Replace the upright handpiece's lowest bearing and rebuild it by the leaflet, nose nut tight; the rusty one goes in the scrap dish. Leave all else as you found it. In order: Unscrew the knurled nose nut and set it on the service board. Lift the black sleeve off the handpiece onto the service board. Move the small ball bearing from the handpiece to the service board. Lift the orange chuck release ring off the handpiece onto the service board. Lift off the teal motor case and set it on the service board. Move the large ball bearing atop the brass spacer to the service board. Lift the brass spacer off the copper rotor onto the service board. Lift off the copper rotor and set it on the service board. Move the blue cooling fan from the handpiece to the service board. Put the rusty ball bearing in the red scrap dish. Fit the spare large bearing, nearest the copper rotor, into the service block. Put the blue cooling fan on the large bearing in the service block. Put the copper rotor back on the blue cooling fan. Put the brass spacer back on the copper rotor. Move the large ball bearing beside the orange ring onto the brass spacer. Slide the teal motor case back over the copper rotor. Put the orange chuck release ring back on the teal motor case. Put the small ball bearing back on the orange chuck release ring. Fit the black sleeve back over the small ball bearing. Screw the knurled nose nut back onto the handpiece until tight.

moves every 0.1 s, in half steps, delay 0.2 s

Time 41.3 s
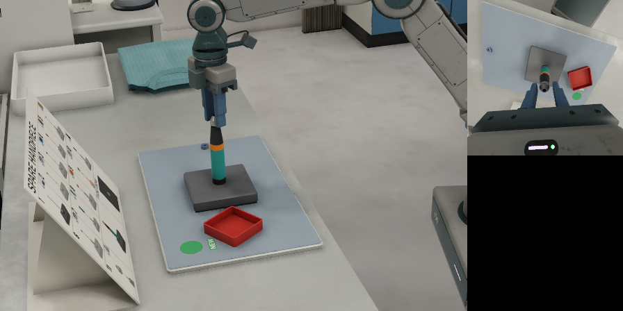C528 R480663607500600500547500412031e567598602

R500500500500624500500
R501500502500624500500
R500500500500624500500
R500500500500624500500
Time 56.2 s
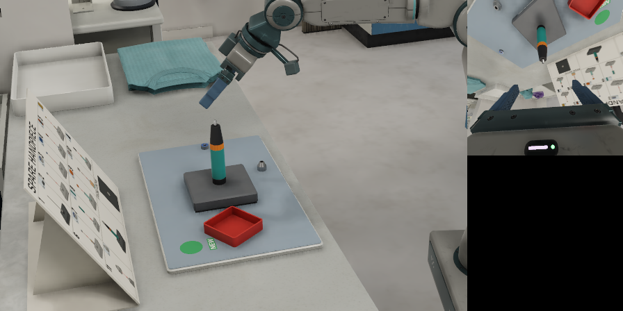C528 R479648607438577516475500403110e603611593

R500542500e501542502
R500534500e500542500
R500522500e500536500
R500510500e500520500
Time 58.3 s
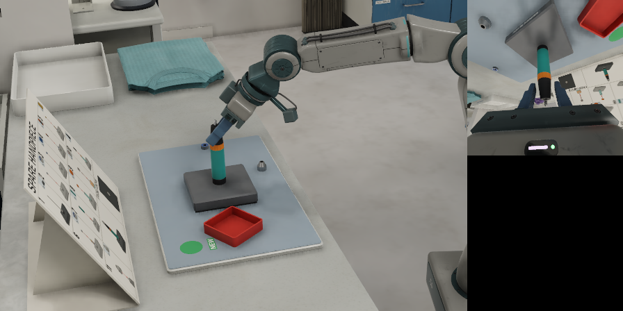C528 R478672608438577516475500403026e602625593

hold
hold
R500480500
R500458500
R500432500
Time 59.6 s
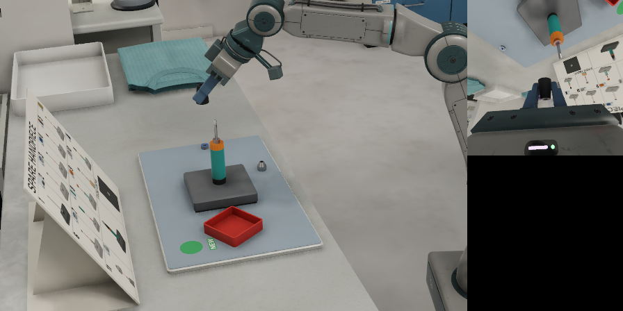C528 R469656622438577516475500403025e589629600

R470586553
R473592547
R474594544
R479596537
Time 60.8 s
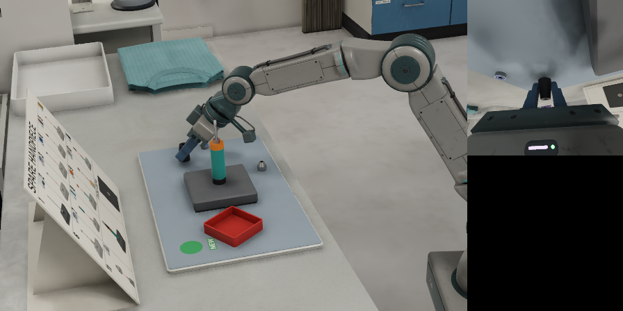C528 R456700643437576516475500403025e576637610

hold
hold
R500500500500500500500
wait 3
R500500500500500500515
hold
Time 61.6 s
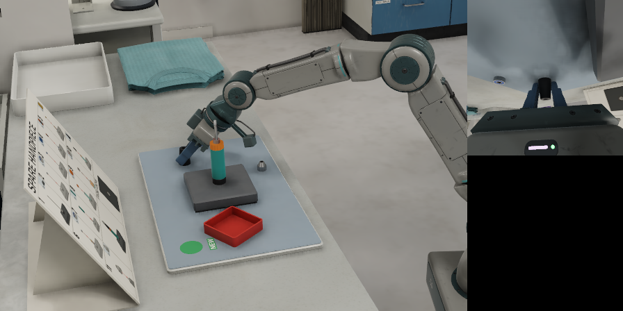C528 R456702642437576516475500403025e576637610

hold
hold
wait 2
R503480498499500498500
R508458498
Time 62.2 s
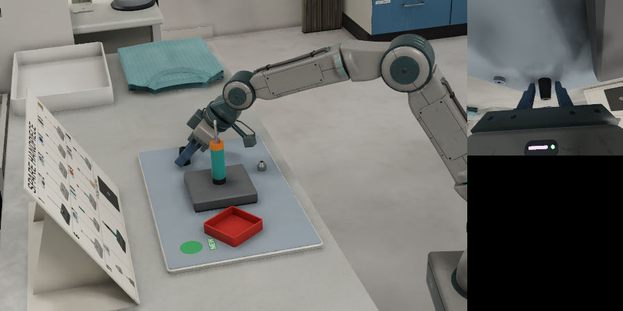C528 R456702643437576516475500403040e576637610

R518428492
R530412484
R548408467
R563422453500500500489
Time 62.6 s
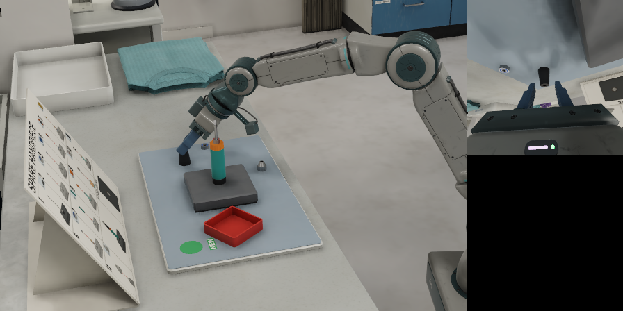C528 R460689641438576516475500403040e581634607

R574436443
R578446438
R580450438
R581452437
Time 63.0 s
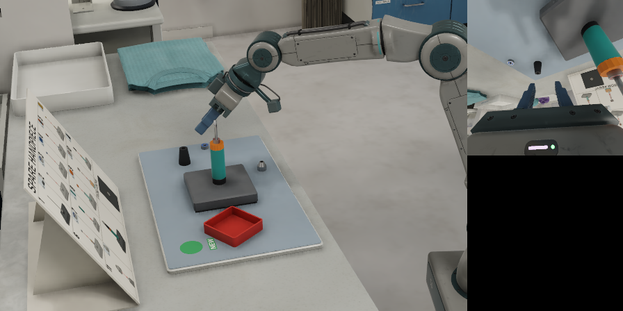C528 R472676632437576516475500403040e592628601

R578450434
R566452429
R528458423
R486468421
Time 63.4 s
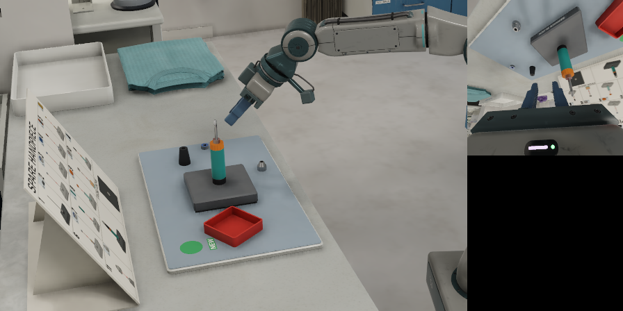C528 R489666618437576516475500403029e610623593

R451484452
R439494488
R446498509
R464500509
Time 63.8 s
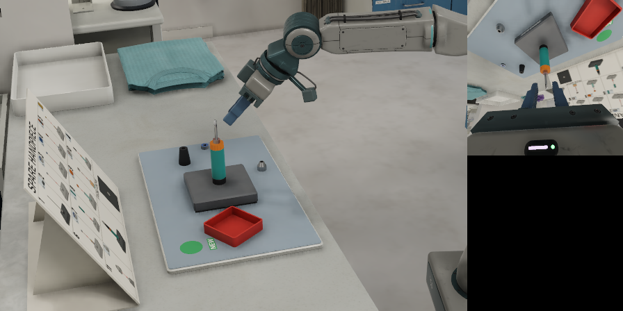C528 R485660606438576516475500403029e611623591

R482500505
hold
hold
hold
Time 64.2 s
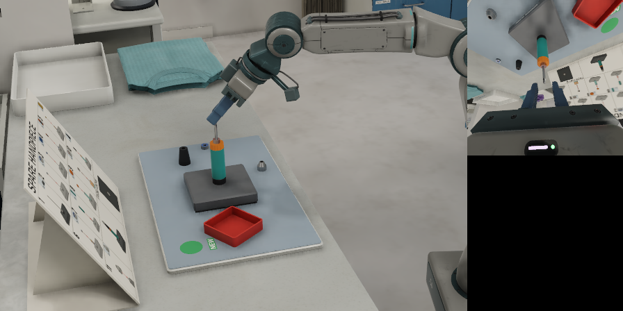C528 R479661607438577516475500403029e603624593

hold
R498518501
R497536502
R494548501
R496546500
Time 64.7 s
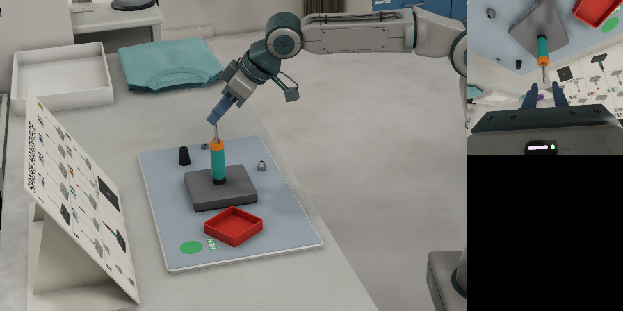C528 R479661607437576516475500403029e603624593

R498538501
R500528500
R500514500
hold
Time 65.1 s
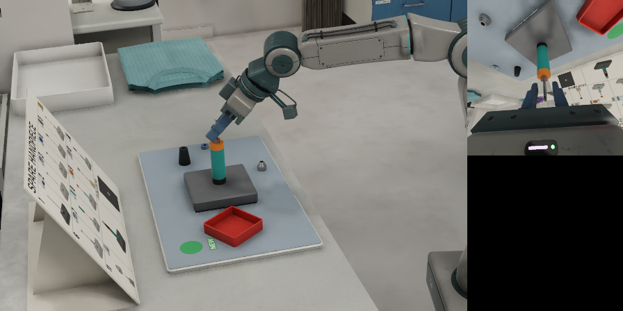C528 R478671608437576516475500403029e602625593

R501500502
R501500502500500500471
hold
hold
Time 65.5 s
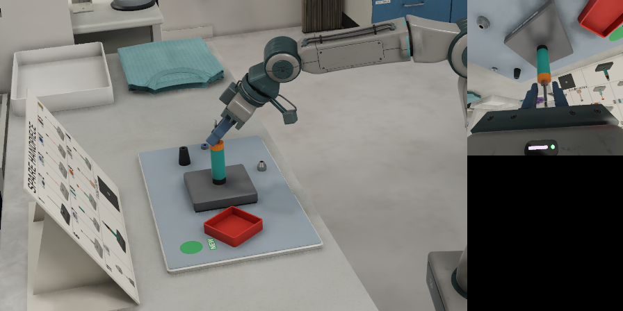C528 R478673608437576516475500403029e602625593

hold
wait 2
R500478500
R500456500
R500430500
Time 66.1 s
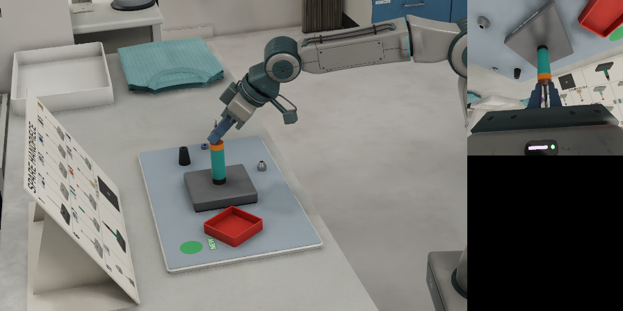C528 R478673608437576516475500403014e602625593

R499420503
R499426528
R497448557
R495492583
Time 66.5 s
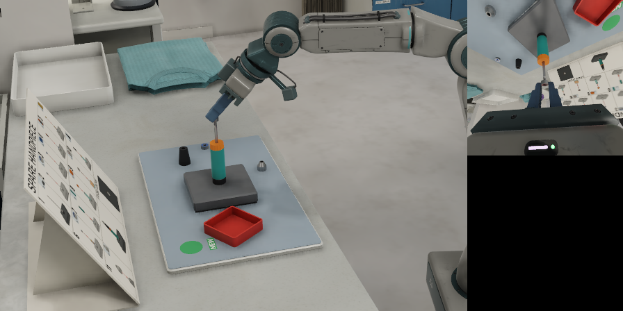C528 R478658608437576516475499403014e602625593

R497534586
R499570576
R499590560
R498600547
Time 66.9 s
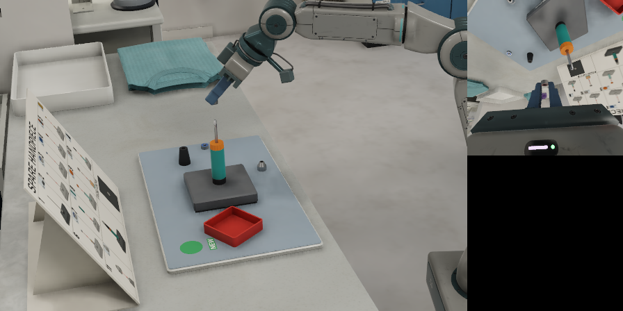C528 R477659624438577516475500403014e599625597

R499604544
R500604537
R501602531
R502592520
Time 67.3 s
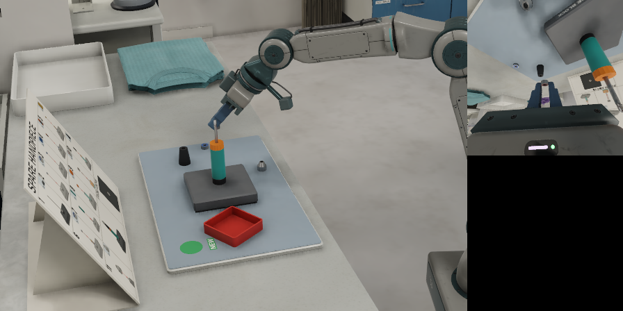C528 R477679634437576516475500403014e598626600

R500578512
R500556504
R501542502
R503526501
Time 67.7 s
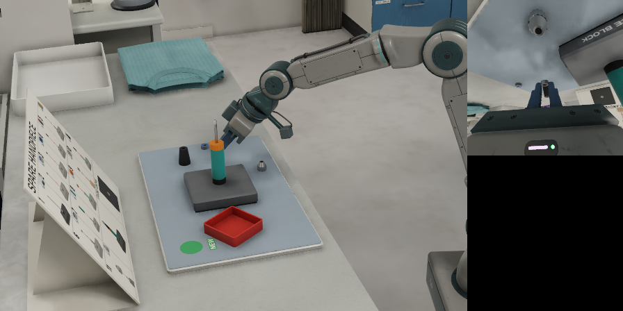C528 R476697638437576516475500403014e594628603

R500518500
R500510500
hold
hold
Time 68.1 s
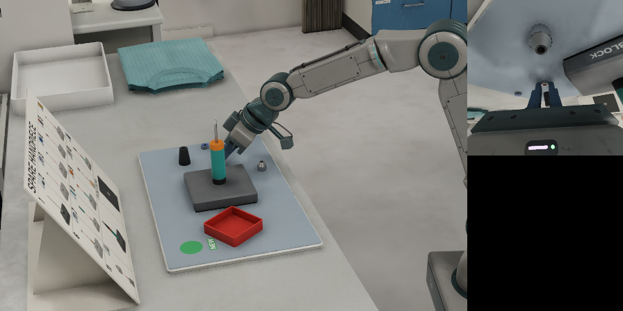C528 R477703638437576516475500403014e592628604

R500502500500500500513
hold
hold
hold
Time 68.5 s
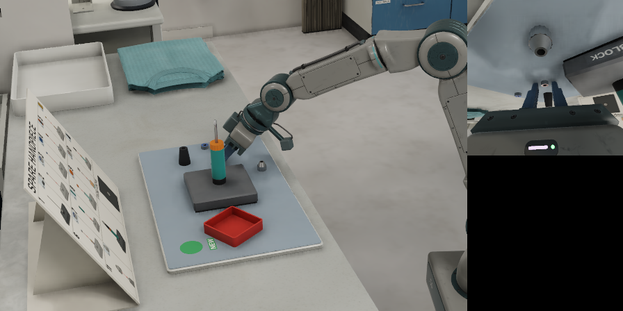C528 R477703638437576516475500403027e592628604

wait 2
R503478498
R507452496
R514420488
R517404477
R524404452
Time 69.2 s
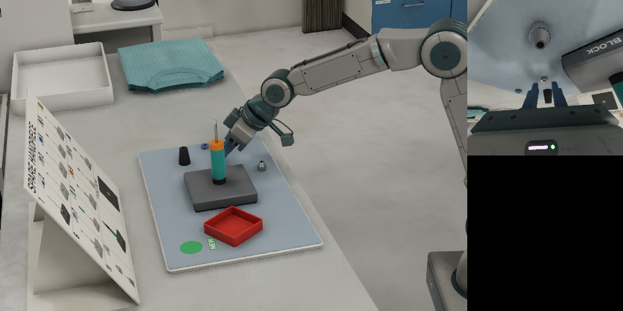C528 R477699638437576516475500403027e594628603

R528414434499500498516
R531426416
R532434409
R528440407
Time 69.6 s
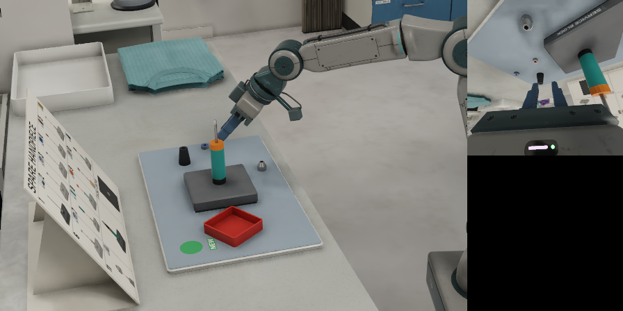C528 R482680629437576516475500403027e603625597

R518442412502500499500
R486456442
R457472471
R450492496
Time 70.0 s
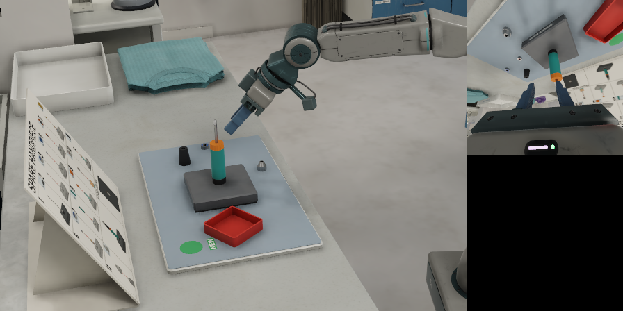C528 R488665609438577516475500403043e611623591

R463496504
R481498503
hold
hold
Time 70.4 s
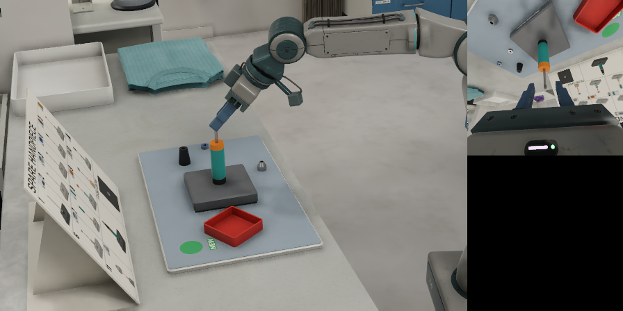C528 R480663607438577516475500403043e604624593

hold
R497520502
R495538503
R495550503
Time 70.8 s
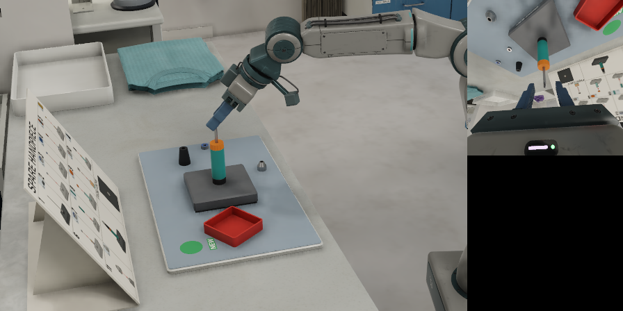C528 R479663607438577516475500403043e603624593

R497546502
R498538501
R498530501
R500516500
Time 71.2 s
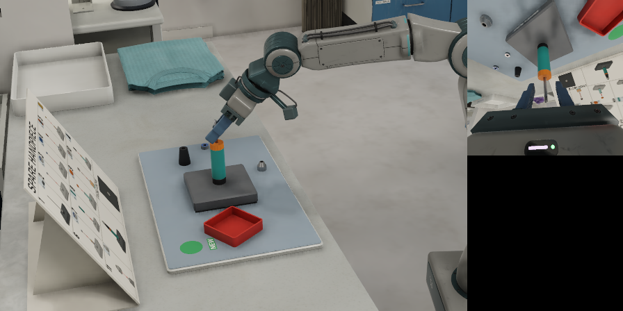C528 R478673608438577516475500403043e602625593

hold
hold
R502498499500500500460
R500500500500500500460
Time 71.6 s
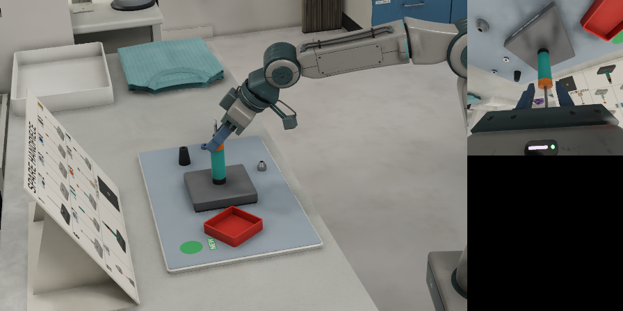C528 R478676608438577516475500403043e601625593

R500500500500500500460
R500500500500500500490
R500500500500500500490
R500500500500500500490
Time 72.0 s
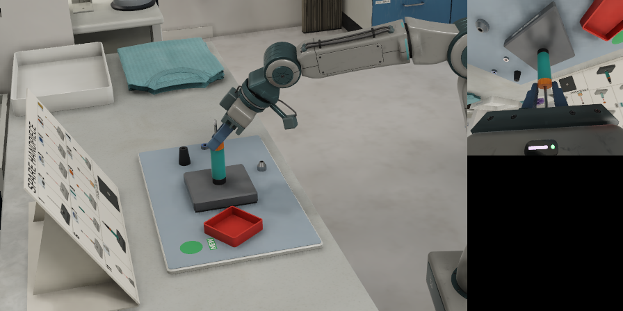C528 R478676608438577516475500403028e602625593

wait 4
R500486500
R500470500
R500450500
R500440500
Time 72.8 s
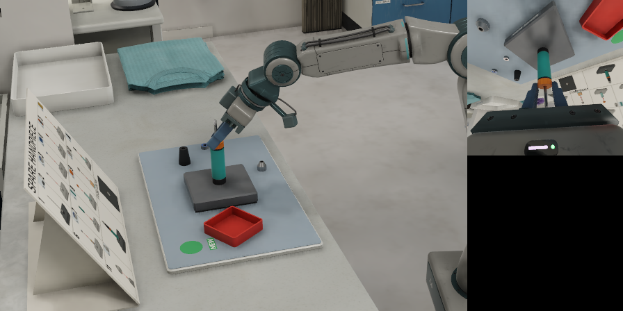C528 R478674608438577516475500403027e602625593

R500432500
R500432504
R511436528
R525448557
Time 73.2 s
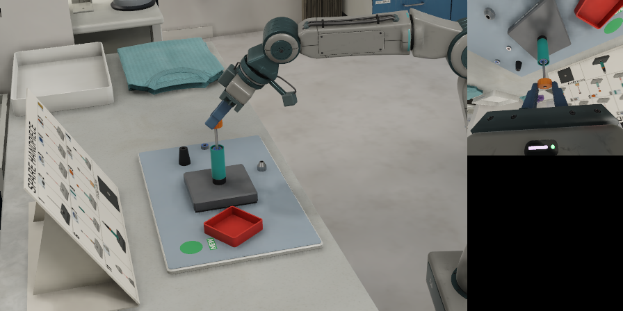C528 R478661608438577516475500403027e602625593

R538476582
R542508593
R543538595
R541554590
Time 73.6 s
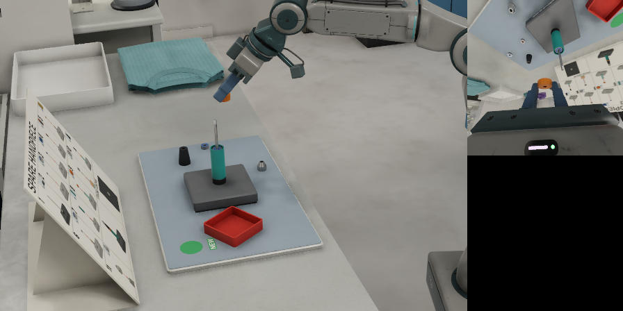C528 R484654623438577516475500403027e605624595

R537570580
R533582571
R530588563
R528592558
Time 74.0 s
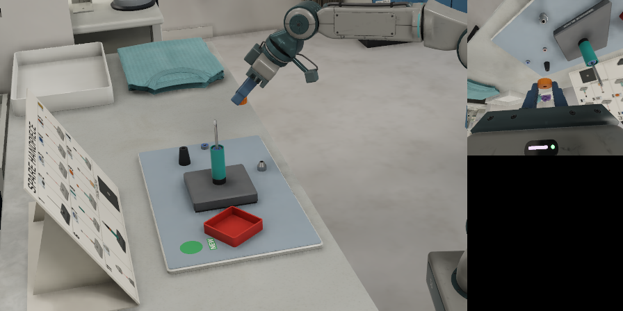C528 R491665638438577516475500403027e609623596

R525596553
R522598543
R516590528
R510578517
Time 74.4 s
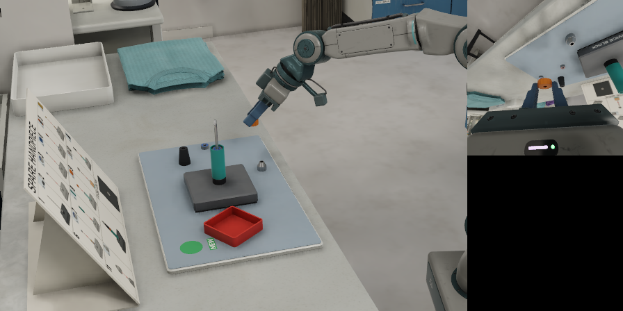C528 R496685650438577516475500403027e609624598

R504558507
R502542503e493504516
R500528500
R500518500
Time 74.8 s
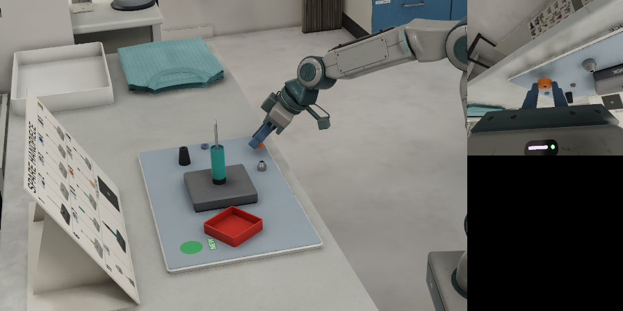C528 R498700653438577516475500403027e605625601

R499510498
hold
hold
R500504500498500501514
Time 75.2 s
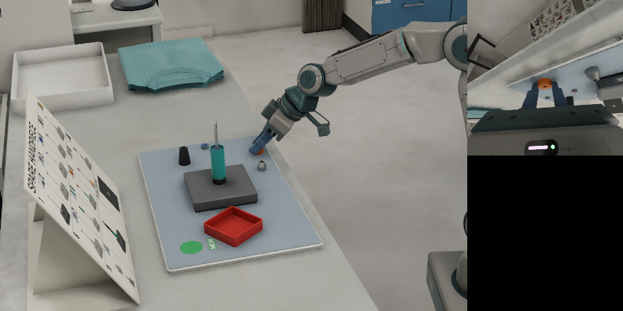C528 R498703653438577516475501403027e605625602

hold
hold
R500500500
hold
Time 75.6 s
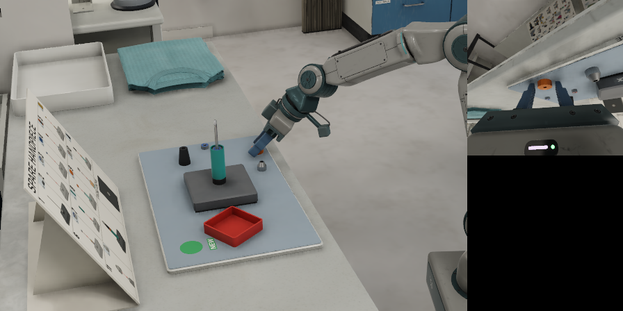C528 R498703653437576516475500403041e605625603

hold
R503482498
R506460490
R505436472
R502426451
R493434426
